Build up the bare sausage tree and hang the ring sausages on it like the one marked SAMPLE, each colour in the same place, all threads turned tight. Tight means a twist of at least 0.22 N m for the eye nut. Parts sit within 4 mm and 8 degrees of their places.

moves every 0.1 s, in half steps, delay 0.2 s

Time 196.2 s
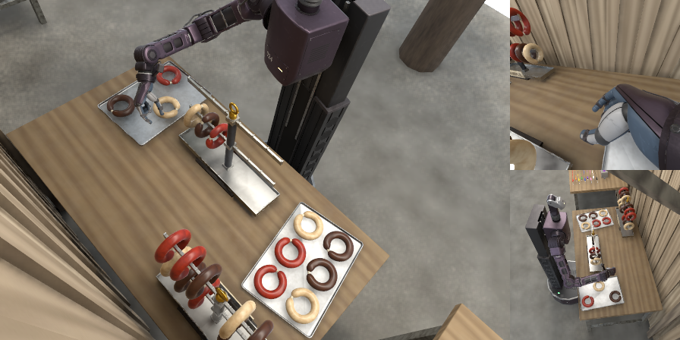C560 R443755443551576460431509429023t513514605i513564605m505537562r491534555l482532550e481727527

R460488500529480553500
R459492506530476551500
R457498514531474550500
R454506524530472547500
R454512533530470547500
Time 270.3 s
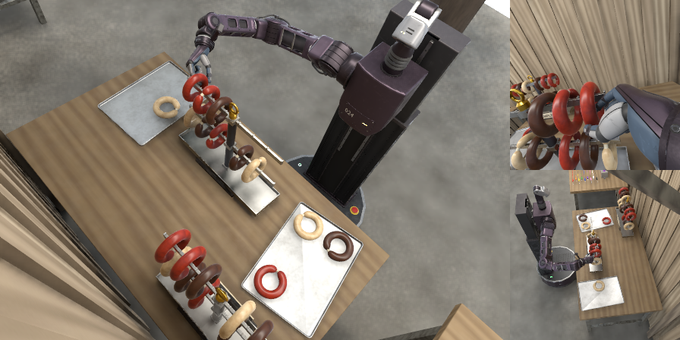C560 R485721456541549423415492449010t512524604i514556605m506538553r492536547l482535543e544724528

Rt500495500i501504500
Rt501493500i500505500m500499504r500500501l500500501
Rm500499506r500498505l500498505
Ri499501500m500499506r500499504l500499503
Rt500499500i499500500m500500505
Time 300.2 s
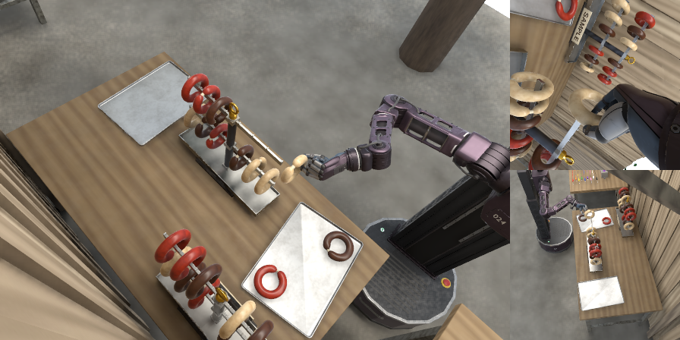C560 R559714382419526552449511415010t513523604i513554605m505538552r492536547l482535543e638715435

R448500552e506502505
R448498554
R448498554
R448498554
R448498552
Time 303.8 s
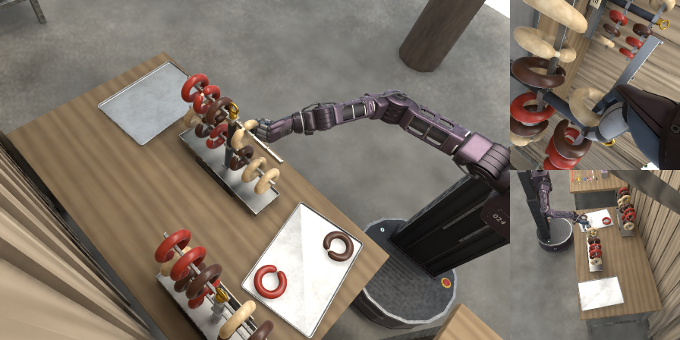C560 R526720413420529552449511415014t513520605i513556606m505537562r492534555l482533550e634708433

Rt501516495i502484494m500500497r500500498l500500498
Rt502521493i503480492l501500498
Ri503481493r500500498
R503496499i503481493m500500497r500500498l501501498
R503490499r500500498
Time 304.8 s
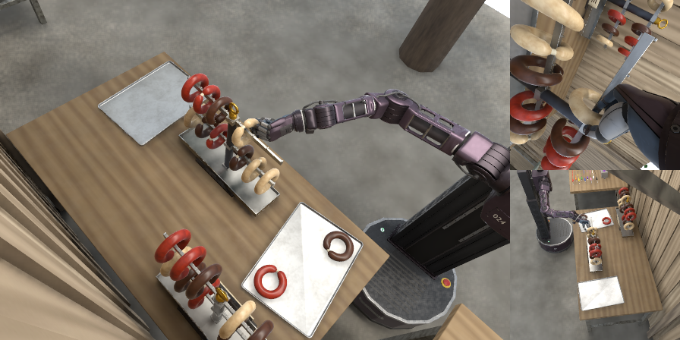C560 R526718413420529552449511415009t513524604i513554605m506537556r492534551l482533546e634708433

hold
hold
R503500499496500503500m500501498r500501499l500501499
R504502500495498506500
R504504500491498509500
R504506500488498514500
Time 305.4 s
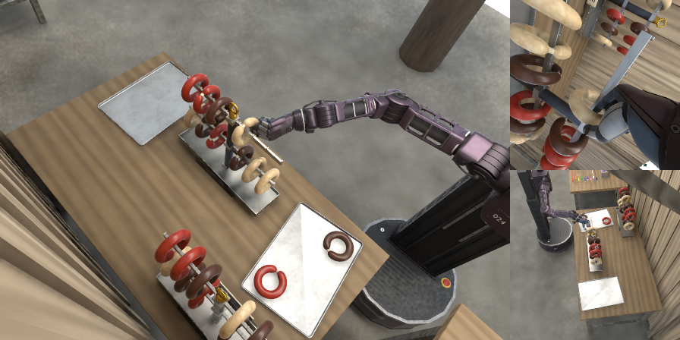C560 R526717413420529552449510415009t512524604i513554605m506538553r492535548l482534543e634707433

R504508500487498516500r499501499l500501500e512522508
R506508501486496518500e514532507
R505508503485496517500e513534505
R505510503484496519500e512544499
R504510500485498517500e511542497
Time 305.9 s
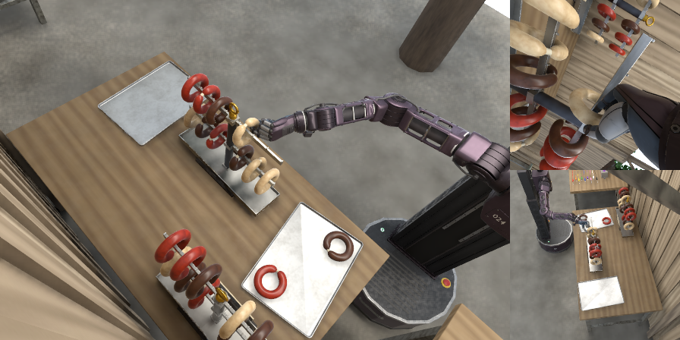C560 R526718414416525548450498414010t512524604i513554605m506538552r491536547l482535543e637713435

R504510500486498518500
R504510500488498514500
R504512500492498512500
R503510499495498506500
R501510498t502513496i503485495
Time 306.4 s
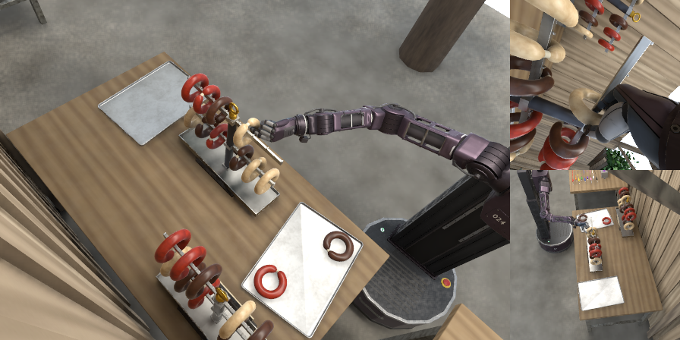C560 R527721414412519543454480414010t512524604i513554605m506538552r491536547l482535543e640724434

R501504498t501505499i501495499
Rt500499500i500501500
Rt499497500i499503500
Rt499495500i500504500
Rt499493500i500507500m500499504r500500501l501498502
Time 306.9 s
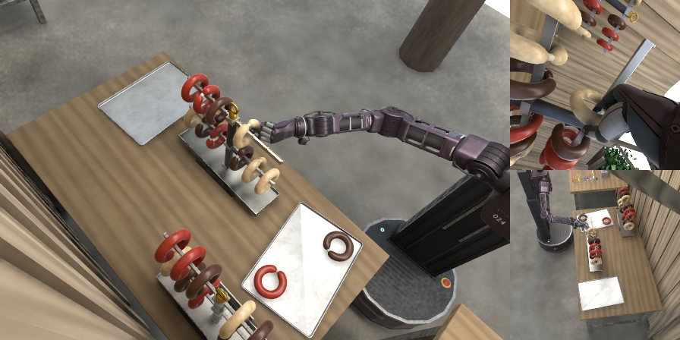C560 R527723414411518542455477414012t513522604i513556605m506538552r491536547l482535543e640726433

Rt500495500m500498506r500498505l500499502
Rm500499507r500499504l500498505
Ri500501500m500500505l500499504
Rm500500504r500500502l500500502
Rl501500501
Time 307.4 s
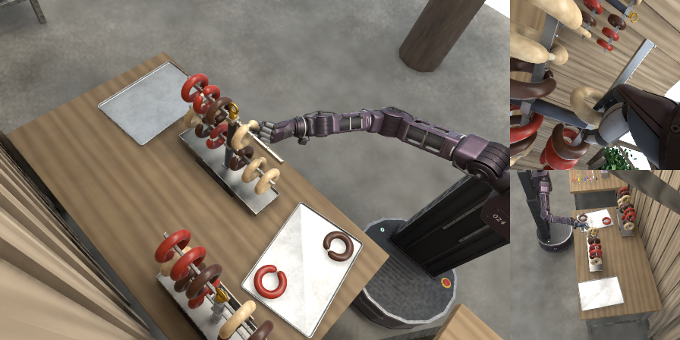C560 R527723414411518542455477414021t512516604i512563605m506536559r491534551l482533546e640726433

Rr500500502l501500501
hold
Rr500500502l500500501
Rl500500501
Rl500500501
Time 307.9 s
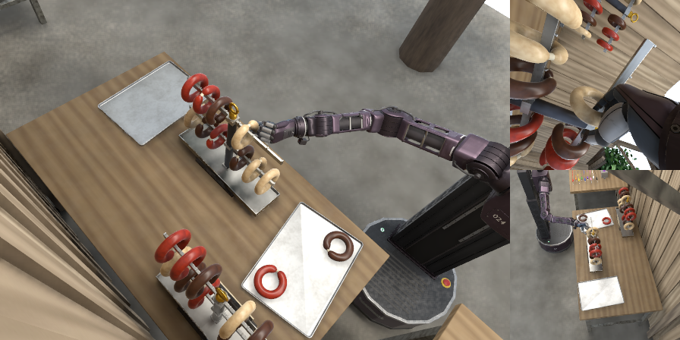C560 R527723414411518542455477414022t512515604i512563605m506536562r491535554l482533549e640726433

Rm500500501
R504498497r500499501
R507498495
R514500487
R524500479
R541500478
R557498485
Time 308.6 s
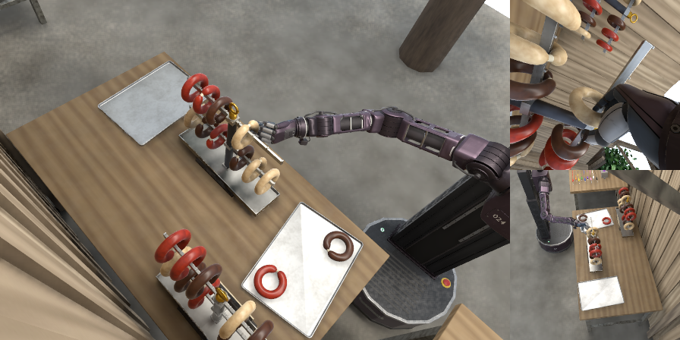C560 R528723414411518542455477414022t512515604i512563605m506536563r491533556l482533550e641727433

R574500495500502500500
R587500506497502496500t500499500i500501500
R597502507491502486500
R605506505482502475500
R607514490474494462500
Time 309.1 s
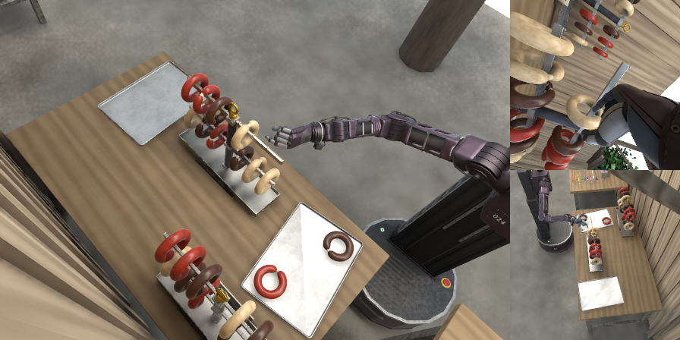C560 R539723411411518543454477414022t512515604i512563605m506536563r491533556l482533550e650736436

R600526475470486453500
R594538454470476453500
R591552437469470455500
R586560420473464461500
R582562410478462468500
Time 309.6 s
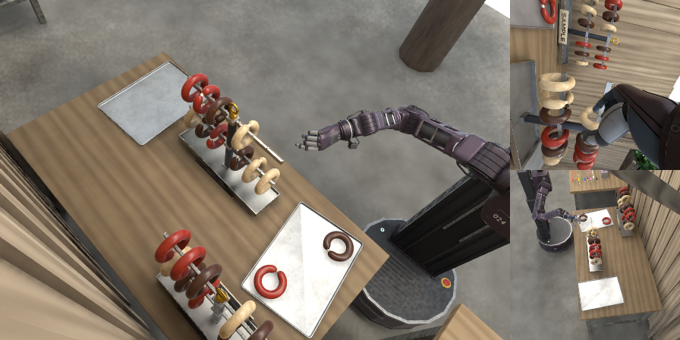C560 R566729408419551530453475416023t512515604i512564605m506536563r491533556l482533550e665735445

R578562401485460477500
R574564396489458481500
R570566394494454486500
R567568391499452488500
R564572393505448491500
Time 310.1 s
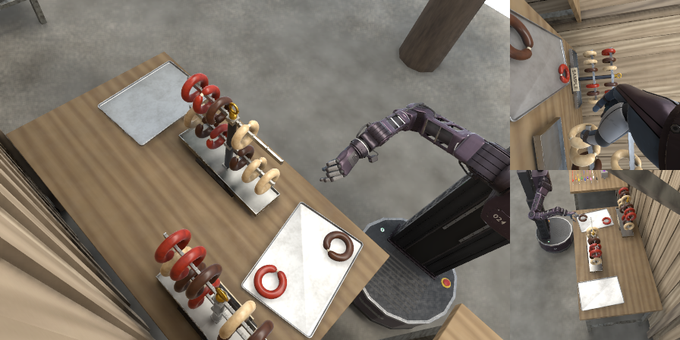C560 R585743386430571498473470408023t512515604i512564605m506536563r491533556l482533550e672735448

R559576398510444494500
R550584411516446499500
R539590428521452507500
R525574452520466510500
R514548473514480507500
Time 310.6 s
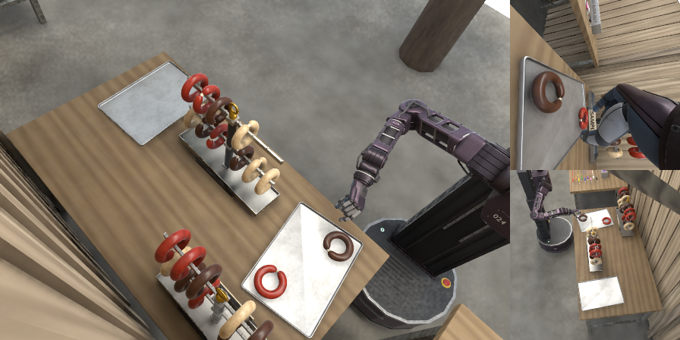C560 R600761362440576474511476404023t512515604i512564605m506536563r491533556l482533550e664731447

R505520489
R505508496
hold
R501500498
hold
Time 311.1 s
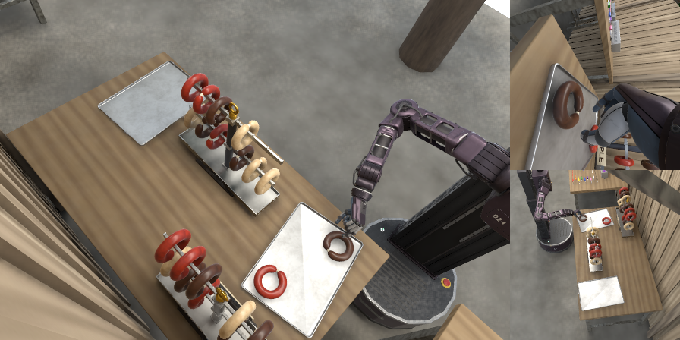C560 R603772356441576472528487405023t512514604i512564605m506536563r491533556l482533550e657729444

hold
hold
hold
R502500496
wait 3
R501508498
R501520498499500502500
R501538498
R501552498
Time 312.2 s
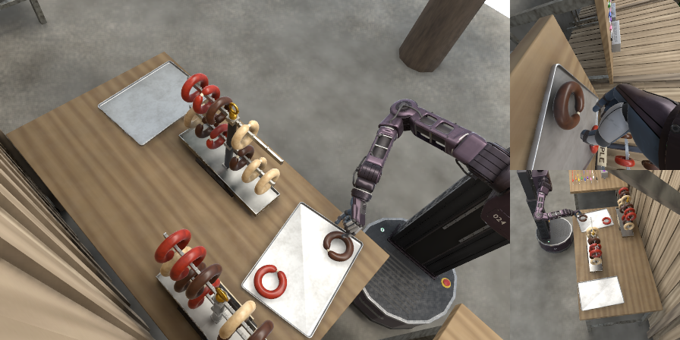C560 R603773356441576472528487405023t512514604i512564605m506536563r491533556l482533550e656729444

R501558498
R501552498
R501538498
R501524498
hold
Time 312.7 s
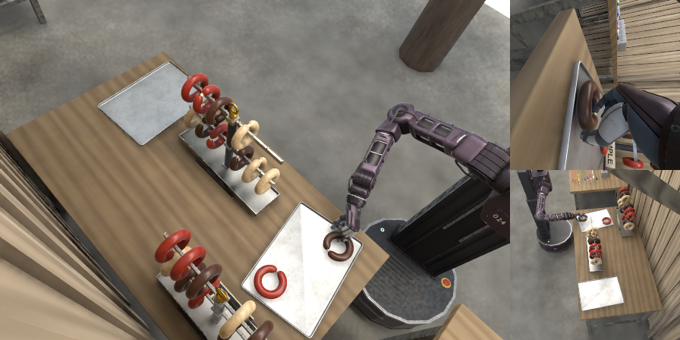C560 R603783356440575472528486405023t512514604i512564605m506536563r491533556l482533550e656732442

hold
hold
Rt500505501i500495500
hold
Ri500495500
R502500496t500505500i500495500
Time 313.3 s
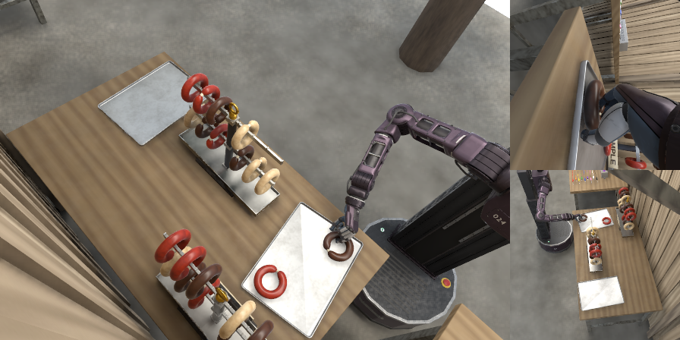C560 R603787356440575472528486405020t512516605i512562605m506536563r491533556l482533550e655733442

Rt500506500i500495500
Rt500506500i500494500
Rt500502499i500498499
Rt501508497i501491497m500500499r500500499
Rt502516495i503484495m500500497r500500497l501500498
Rt502520494i503481494
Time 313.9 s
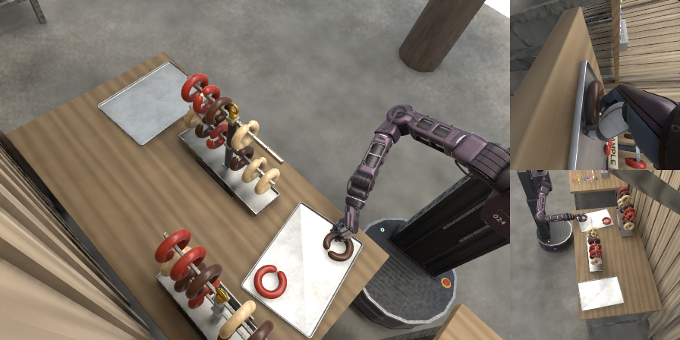C560 R603787356440575472528486405012t512522605i512557605m506536563r491533556l482533550e655733442

Rt502519494m500500497
Rt502519494m500500497r500500498l501500498
Rr500500498
Rm500500497r500500498l500500498
hold
Rm500500497r500500498l500500498
R503496499
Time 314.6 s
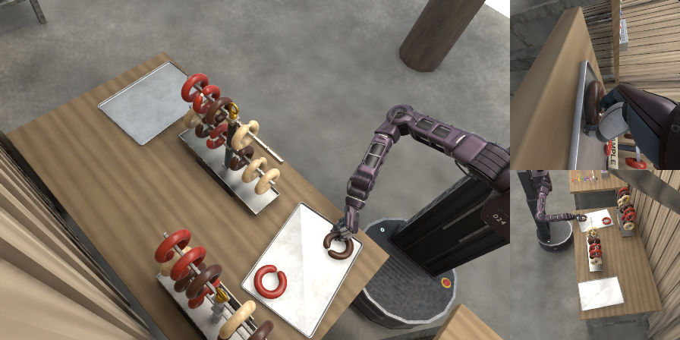C560 R603787356440575472528486405009t512524604i513555605m506536557r492533551l482533546e655733442

R503488499
R501468498502500501500m500501498r500501498l500501499
R501448498503500504500
R496424500505502512500
R487410507510506525500
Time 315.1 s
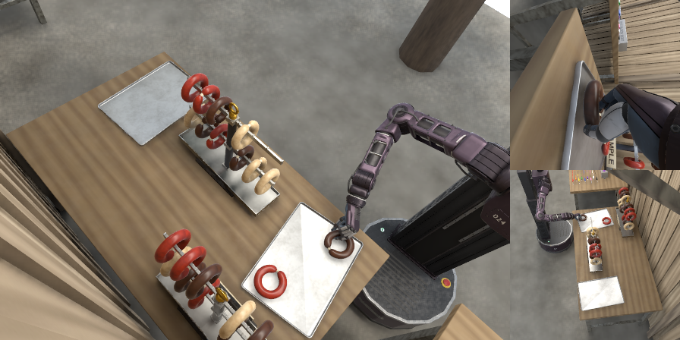C560 R603783356440575472528487405009t512524604i513555605m506537553r492534549l482534544e656732442

R467404517516510540500
R448404527519514550500e523524498
R430404536521516556500
R420406542522518558500
R417410543522518558500
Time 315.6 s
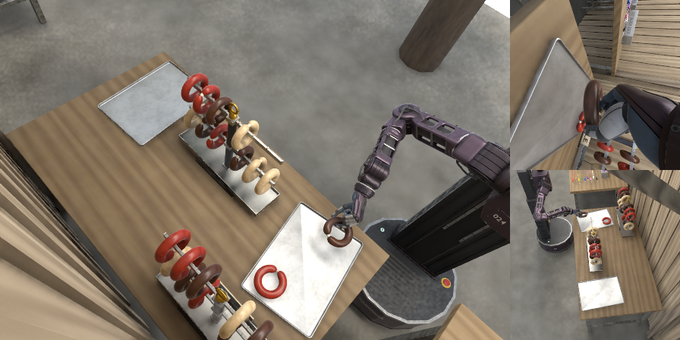C560 R595762360420558485522505403009t511524604i513555605m506537553r492534548l482534544e660734444

R420412542520518557500
R427416537520520557500
R433420533520522557500
R444424525521522560500
R453430521522522558500
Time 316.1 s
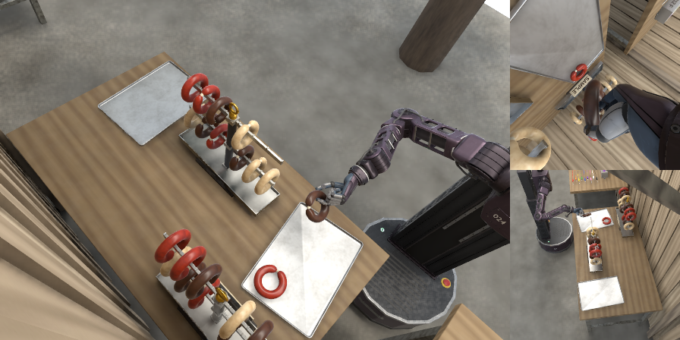C560 R576739371402517505500527404009t511524604i513555605m506537553r492534548l482534544e659737441

R462436517520522557500
R468442515520524557500t505518494r500501499l500501499
R472452515520524557500
R475458514520524557500
R475468514520524553500
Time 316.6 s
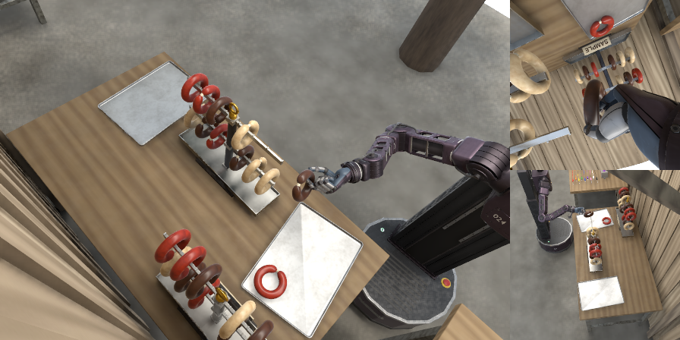C560 R566722377408468522467535412009t512524604i513554605m506537553r492534548l482535543e657747433

R475476514518522548500
R481486511515516532500t502518494r500501500
R489494508509510518500
hold
hold
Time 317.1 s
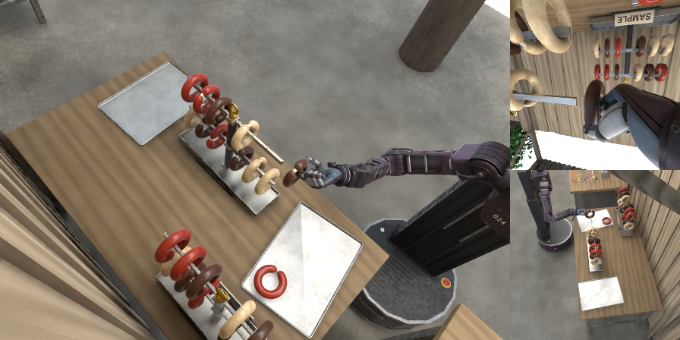C560 R560715380430434528441530425009t513524604i513554605m506537553r492535547l482535543e658761416

hold
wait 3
R502496501
hold
hold
hold
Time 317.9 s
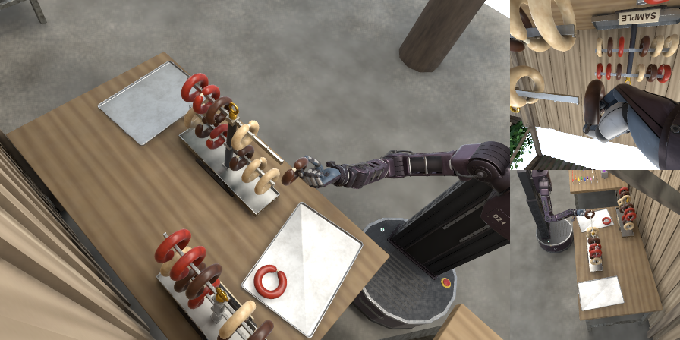C560 R560715381431433529440530426009t513524604i513554605m506537553r492536547l482535543e658762414

R499498502496500500500
R496496507492500498500
R485496521491500495500
R472496533493502496500
R459498544
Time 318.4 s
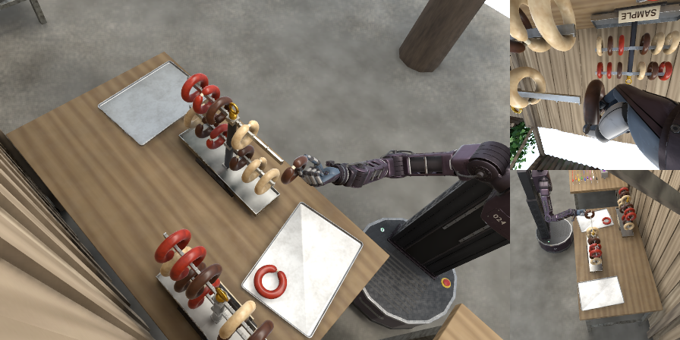C560 R559715382431435531440528425009t513524604i513554605m506537553r492536547l482535543e658762414

R452498550
R448498552
R448498554
R448498552
R449498550
